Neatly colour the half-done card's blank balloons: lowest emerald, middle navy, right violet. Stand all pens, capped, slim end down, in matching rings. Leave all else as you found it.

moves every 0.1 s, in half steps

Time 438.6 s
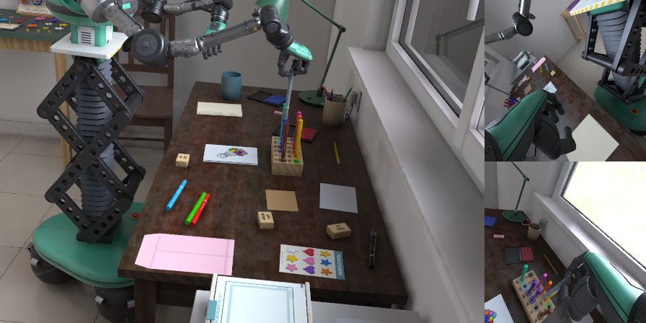C527 R547625637501598518589491545002t518534607i519557608m507545563r490543556l478541551e448605620 L481647753500600500523500597014t517474606i517433608m506457574r490460566l478461559e421617815

R495582493493500487500
R495590496493500490500
R497590500494500492500
R499580498495500493500
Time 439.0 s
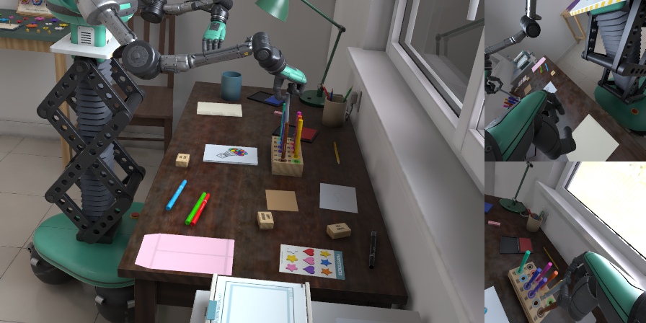C527 R546640636507599514588487545002t518534607i519557608m507545563r490543556l478541551e441613620 L481647753500600500523500597014t517474606i517433608m506457574r490460566l478461559e421617815

R500568500
R499550498
R500536500499500498500
R500518500
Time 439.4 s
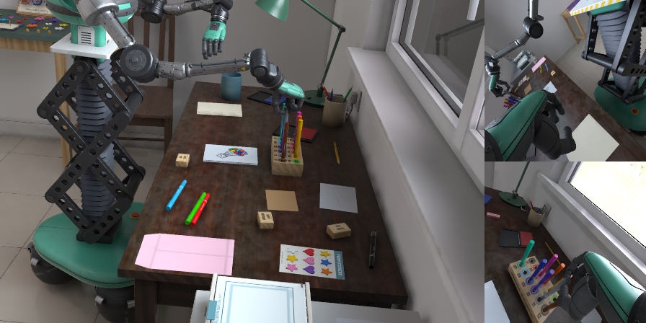C527 R546652635509599512588486545002t518534607i519557608m507545563r490543556l478541551e439616622 L481647753500600500523500597014t517474606i517433608m506457574r490460566l478461559e421617815

hold
R500500500
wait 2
R501496502501500504500
R500494503500500507500
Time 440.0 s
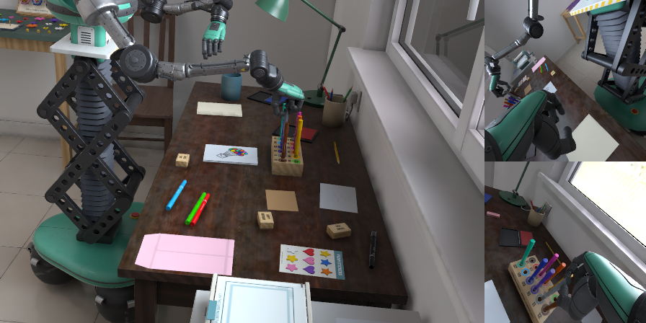C527 R546653635509599512588486545002t518534606i519557608m507545563r490543556l478541551e439616622 L481647753500600500523500597014t517474606i517433608m506457574r490460566l478461559e421617815

R501492504500500507500
R501496504500500507500
R502500503
R501506502
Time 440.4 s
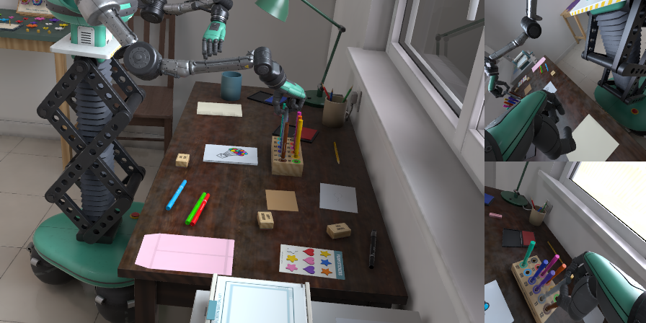C527 R546652636504599512589491545002t518534606i519557608m507545563r490543556l478541551e442614622 L481647753500600500523500597014t517474606i517433608m506457574r490460566l478461559e421617815

R500510500
R499512498
R499512498
R500512500
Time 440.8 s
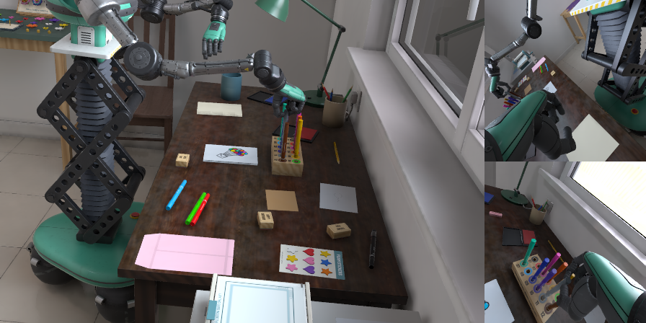C527 R546654636504599512589491545002t518534606i519557608m507545563r490543556l478541551e441615623 L481647753500600500523500597014t517474606i517433608m506457574r490460566l478461559e421617815

R500510500
R500512500
R500512500
R500512500
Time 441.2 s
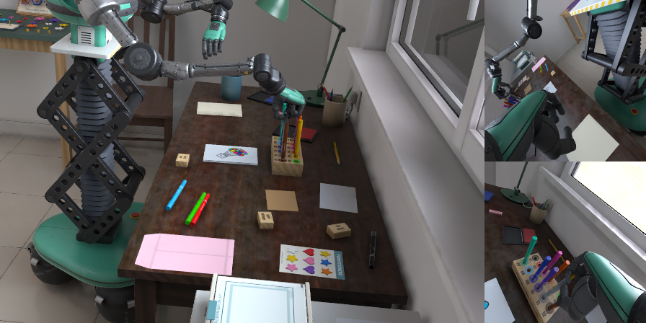C527 R547657636504599513589491545002t518534606i519557608m507545563r490543556l478541551e441615623 L481647753500600500523500597014t517474606i517433608m506457574r490460566l478461559e421617815

R500510500
R500510500
R500510500
R498510501
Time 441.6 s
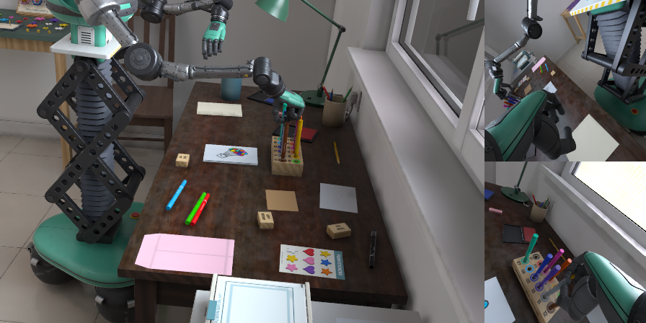C527 R547659636504599512589491545002t518534606i519557608m507545563r490543556l478541551e441615624 L481647753500600500523500597014t517474606i517433608m506457574r490460566l478461559e421617815

R498508501
R500506500
hold
hold
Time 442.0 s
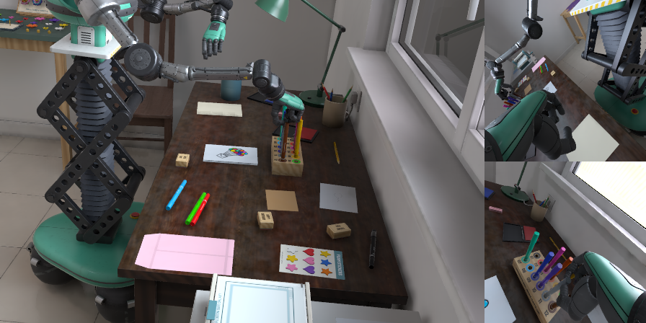C527 R547660636504599512589491545002t518534606i519557608m507545563r490543556l478541551e441616624 L481647753500600500523500597014t517474606i517433608m506457574r490460566l478461559e421617815

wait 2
Rt500507497i501493496
Rt500502499i500497499
Rt500499500i500501500
Rt500498500
Rt500497500i500502500
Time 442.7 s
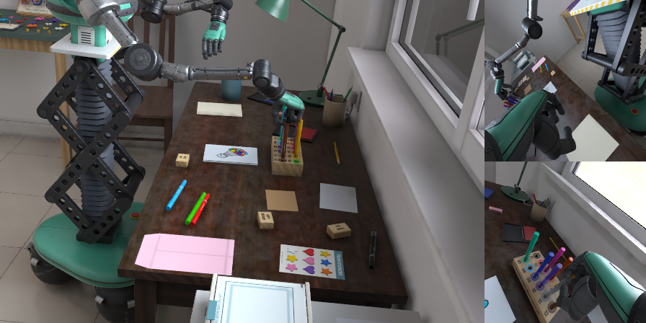C527 R547660636504599512589491545004t518532607i519558608m507545563r490543556l478541551e441616624 L481647753500600500523500597014t517474606i517433608m506457574r490460566l478461559e421617815

Rt500497500i500502500
Rt500495500i499506499m500500502r500499501l500499501
Rt500498500m500499506r500499502l501498503
Ri499504500r500498506l501498505
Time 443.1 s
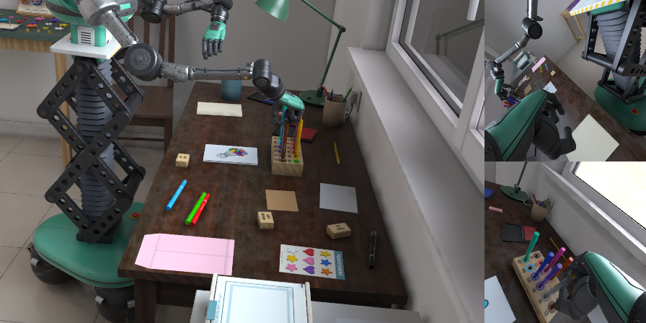C527 R547660636504599512589491545011t518528607i518563607m507544565r490543557l478540552e441616624 L481647753500600500523500597014t517474606i517433608m506457574r490460566l478461559e421617815

Rt500501500m500500506r500499504
Rt500501500m500500506r500498506
Rr500499505l500500502
Rm500500504
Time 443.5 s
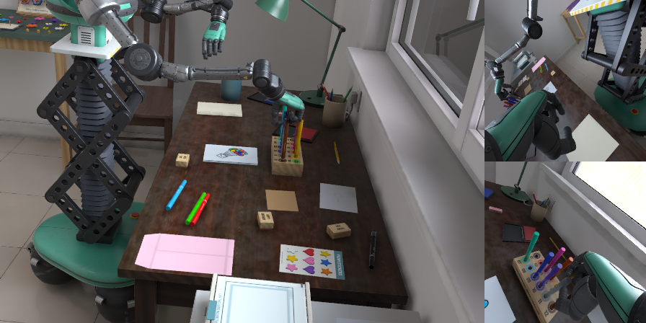C527 R547660636504599512589491545010t518529607i518565608m507544572r490540563l479539556e441616624 L481647753500600500523500597014t517474606i517433608m506457574r490460566l478461559e421617815

Rl500500502
Rr500500501
Rl500500502
R500498500
R500480500
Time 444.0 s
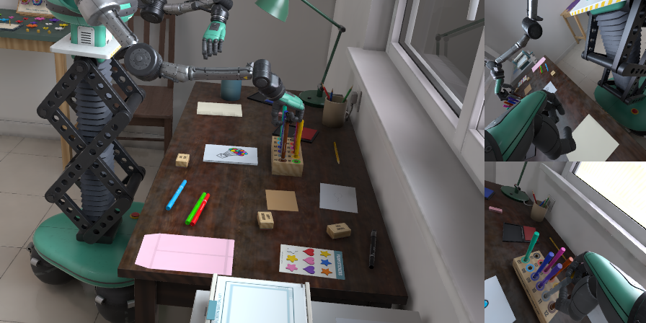C527 R547660636504599512589491545010t518529607i517565608m507544574r490540566l478539559e441616624 L481647753500600500523500597014t517474606i517433608m506457574r490460566l478461559e421617815

R500462500l501500501
R499450498
R494454495503500500500
R471470474508502501500
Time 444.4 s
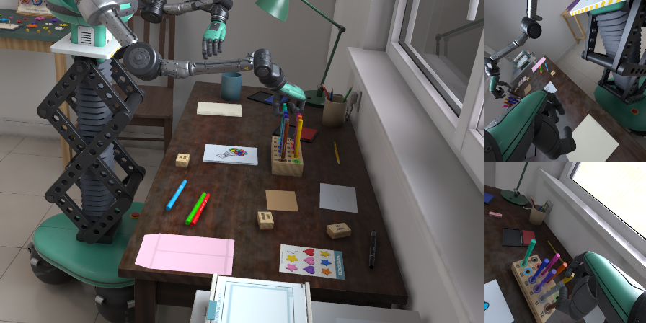C527 R546653636504599512589491545010t518529607i517565608m507544574r490540566l479539560e441615622 L481647753500600500523500597014t517474606i517433608m506457574r490460566l478461559e421617815

R443488452516504501500t500498500i500503500
R419502438514504502500t500497500
R407506439
R400508443500500500500
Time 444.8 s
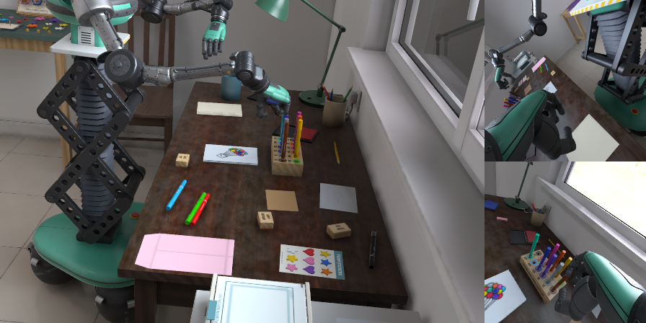C527 R532651625503598521590488542014t518527607i517567608m507544574r490540566l479539560e428619614 L481647752500600500523500597014t517474606i517433608m506457574r490460566l478461559e421617815

R397506446497498500500
R395504450496496501500
R395502452496494501500
R394500458493494500500
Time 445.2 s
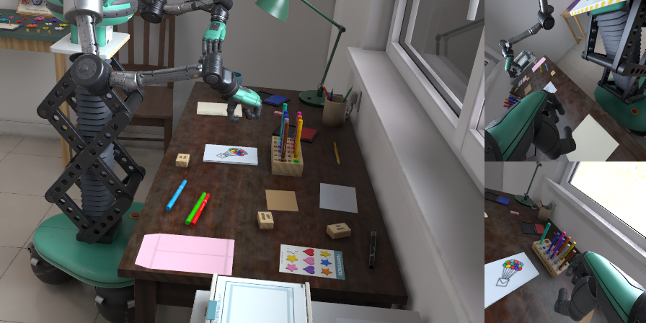C527 R511652614504598518589488544014t518526607i517567608m507544574r490540566l479539560e408622606 L481647753500600500523500597014t517474606i517433608m506457574r490460566l478461559e421617815

R392498462491492501500
R391494467487488502500
R390488473485486503500
R397484483486484505500
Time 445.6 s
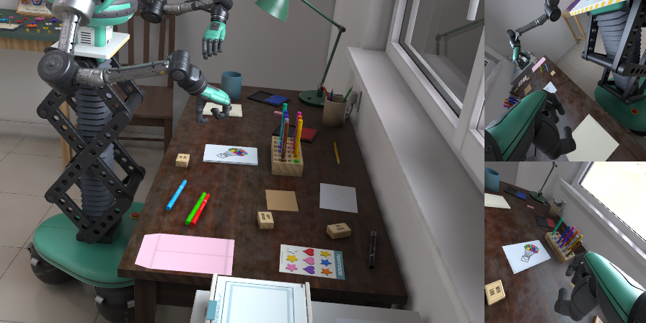C527 R489650607503599510586492550014t518526607i517567608m507544574r490540566l479539560e388620602 L481647753500600500523500597014t517474606i517433608m506457574r490460566l478461559e421617815

R409482489486484505500
R429482497486486505500
R448484503489488505500
R472492503495492503500
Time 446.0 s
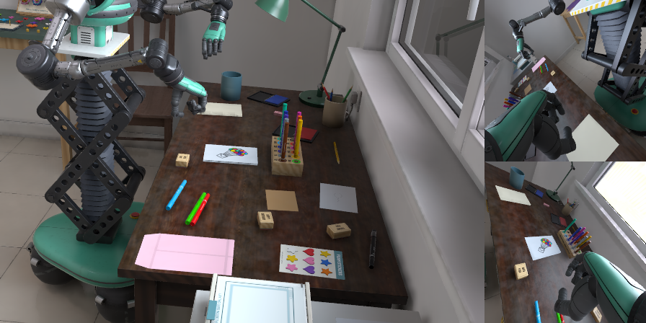C527 R474647605501600501581499559014t518526607i517567608m507544574r490540566l479539560e376617602 L481647753500600500523500597014t517474606i517433608m506457574r490460566l478461559e421617815

hold
hold
hold
hold
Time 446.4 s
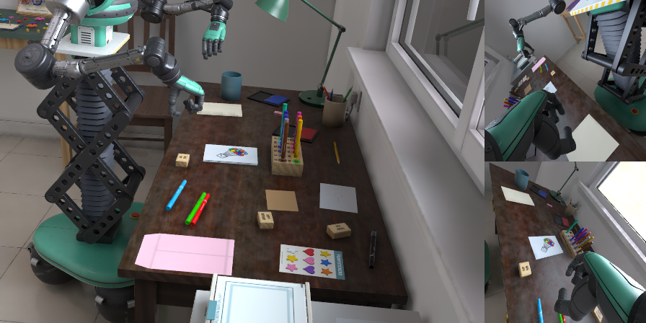C527 R473647605500600500580500560014t518526607i517567608m507544574r490540566l479539560e376617603 L481647753500600500523500597014t517474606i517433608m506457574r490460566l478461559e421617815

B500497500
B500492500
B500486500
B500481500
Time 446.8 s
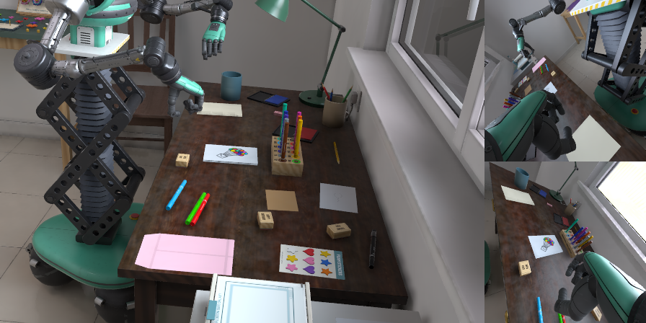C527 R473646603500600500580500560014t518526607i517567608m507544574r490540566l479539560e376617600 L481647750500600500523500597014t517474606i517433608m506457574r490460566l478461559e421617813

B500475500
B500469500
B500464500
B500460500
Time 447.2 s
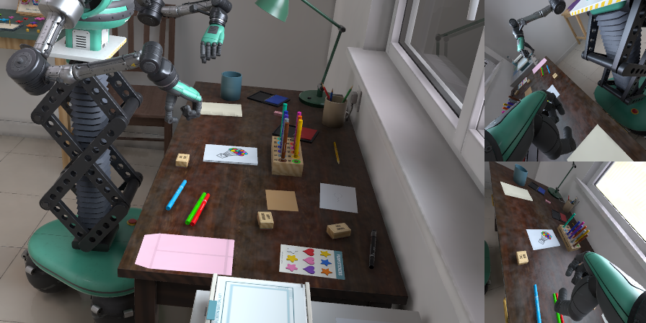C527 R472646591500600500580500560014t518526607i517567608m507544574r490540566l479539560e375617588 L480647738500600500523500597014t517474606i517433608m506457574r490460566l478461559e420617801

B500456500
B500451500
B500448500
B500445499
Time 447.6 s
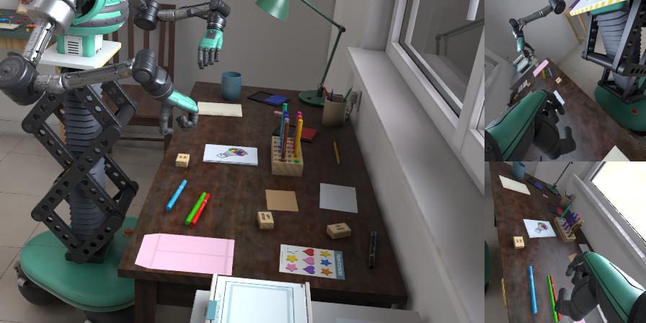C527 R471646574500600500580500560014t518526607i517567608m507544574r490540566l479539560e374617568 L479647722500600500523500597014t517474606i517433608m506457574r490460566l478461559e419617781

B500442499
B500440500
B500439500
B500438500
